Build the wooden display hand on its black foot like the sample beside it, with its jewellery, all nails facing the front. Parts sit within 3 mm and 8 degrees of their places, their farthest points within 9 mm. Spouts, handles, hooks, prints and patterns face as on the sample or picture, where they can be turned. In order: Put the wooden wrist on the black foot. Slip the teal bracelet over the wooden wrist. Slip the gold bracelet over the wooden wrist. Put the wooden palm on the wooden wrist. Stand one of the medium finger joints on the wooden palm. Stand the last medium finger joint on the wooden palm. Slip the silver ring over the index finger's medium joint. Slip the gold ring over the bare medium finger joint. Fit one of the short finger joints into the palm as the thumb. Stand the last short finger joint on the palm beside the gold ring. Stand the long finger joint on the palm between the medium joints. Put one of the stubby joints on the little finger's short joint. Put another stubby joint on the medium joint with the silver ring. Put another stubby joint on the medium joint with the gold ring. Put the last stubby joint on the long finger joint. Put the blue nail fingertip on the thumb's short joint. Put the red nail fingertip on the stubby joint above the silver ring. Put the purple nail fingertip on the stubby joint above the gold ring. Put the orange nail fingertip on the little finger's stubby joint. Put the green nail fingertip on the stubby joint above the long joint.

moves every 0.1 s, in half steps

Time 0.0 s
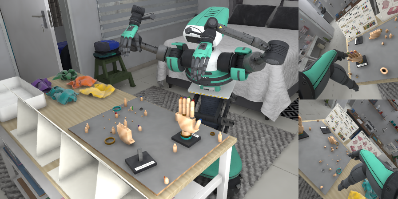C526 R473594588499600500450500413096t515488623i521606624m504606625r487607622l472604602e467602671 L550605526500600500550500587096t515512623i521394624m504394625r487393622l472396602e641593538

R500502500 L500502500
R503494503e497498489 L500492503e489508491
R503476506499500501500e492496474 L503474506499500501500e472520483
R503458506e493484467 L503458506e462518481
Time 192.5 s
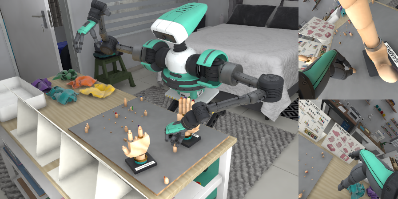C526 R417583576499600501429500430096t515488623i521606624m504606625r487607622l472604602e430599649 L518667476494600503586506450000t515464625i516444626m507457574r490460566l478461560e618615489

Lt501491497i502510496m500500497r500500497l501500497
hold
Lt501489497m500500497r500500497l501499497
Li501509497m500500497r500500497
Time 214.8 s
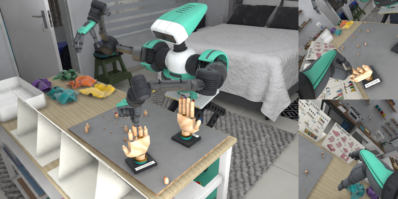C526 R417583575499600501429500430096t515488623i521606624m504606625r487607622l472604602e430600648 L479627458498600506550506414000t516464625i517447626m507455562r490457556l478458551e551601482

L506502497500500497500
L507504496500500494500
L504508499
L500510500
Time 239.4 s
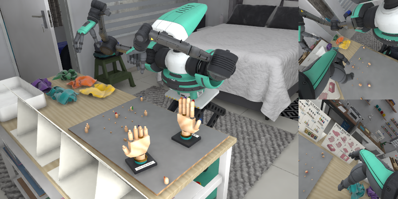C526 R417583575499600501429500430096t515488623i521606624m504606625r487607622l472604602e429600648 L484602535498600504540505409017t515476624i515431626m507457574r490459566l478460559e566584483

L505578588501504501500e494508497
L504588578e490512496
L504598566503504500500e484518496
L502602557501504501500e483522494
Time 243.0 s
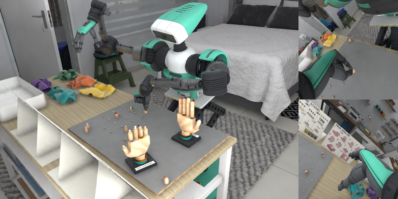C526 R417583576499600501429500430096t515488623i521606624m504606625r487607622l472604602e430599648 L485661552498600505536506407000t515465624i516447626m507457567r490460560l479460554e558601479

L504460401501494499500m500500497r500499497l500499498e564502488
L502458400500494497500
L502460400499496499500
L504460401499496499500m500499498r500499498l500499498
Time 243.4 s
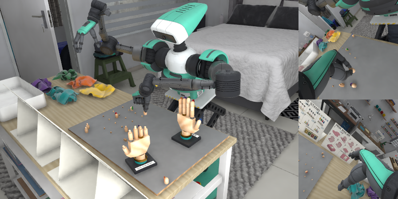C526 R417583575499600501429500430096t515488623i521606624m504606625r487607622l472604602e430599648 L486653533498600506539506408000t515465624i516447626m507457565r490459557l478459552e571602477

L504460401500494497500
L502458400e528492500
L502460400499496499500e518488502
L504460401499494499500e514484503
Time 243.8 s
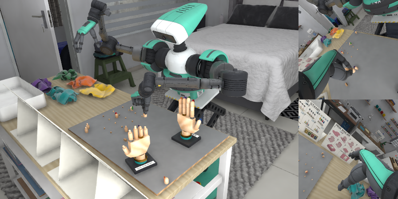C526 R417583575499600501429500430096t515488623i521606624m504606625r487607622l472604602e429600648 L486643510499600506542506410000t515465624i516447626m507456563r490458556l478458551e577602477

L504460401499494499500
L502458400499496499500
L504460401499496499500
L504460401499494499500
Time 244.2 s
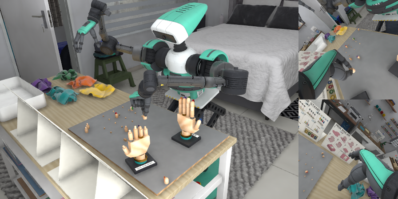C526 R417583576499600501429500430096t515488623i521606624m504606625r487607622l472604602e430599648 L487634489499600506546506411000t515465624i516447626m507456563r490458556l478458551e577600477

L502460400499494499500
L502460402499496499500e466478505
L504464410499496499500
L502468419499496499500
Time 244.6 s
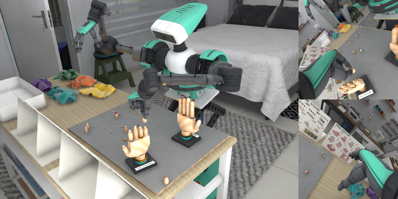C526 R417583575499600501429500430096t515488623i521606624m504606625r487607622l472604602e429600648 L488625469499600506549506413000t515465624i516447626m507456563r490458556l478458551e571598478

L502486442
L500502466499498499500
L499510484
L499510496
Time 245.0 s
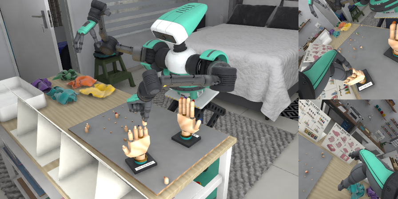C526 R417583575499600501429500430096t515488623i521606624m504606625r487607622l472604602e429600648 L488625463499600506550506413000t515465624i516447626m507456563r490458556l478458551e566597479

hold
hold
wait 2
L503506500497500503500
L504510501496500504500t502490497m500499499r499499500
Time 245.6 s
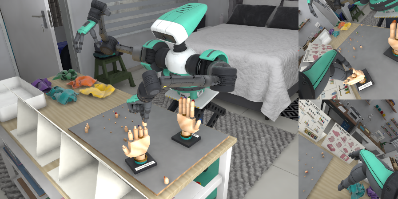C526 R417583575499600501429500430096t515488623i521606624m504606625r487607622l472604602e429600648 L488626463499600505550505413000t515465624i516447626m507456563r490458556l478458551e567598479

L503512503
L501510501
L500510500
L500512500
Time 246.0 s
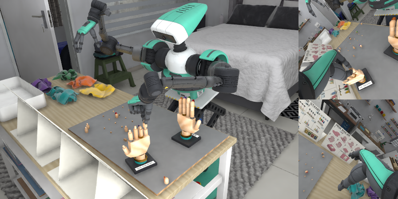C526 R417583576499600501429500430096t515488623i521606624m504606625r487607622l472604602e429600648 L488627463498600504550505413000t515465624i516447626m507455562r490457556l478458551e568598478

L501514501
L500514500
L500502500
hold
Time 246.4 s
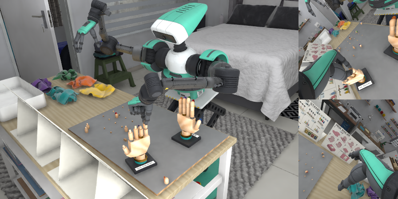C526 R417583576499600501429500430096t515488623i521606624m504606625r487607622l472604602e429600648 L489628463498600504550504413000t515465624i516447626m507455562r490457556l478458551e569599478

hold
L500500500
hold
hold
L504504501497500503500t502488496i502512495
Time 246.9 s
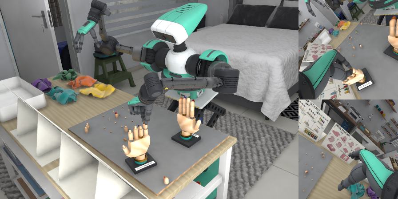C526 R417583575499600501429500430096t515488623i521606624m504606625r487607622l472604602e429600648 L488628463498600504550505413000t515465624i517447626m507455562r490457556l478458551e568599478

L507506504494500506500t502482494i503518493m500501501
L507512504t503481493i504519492
L504518501i503519492
L501524499499500499500
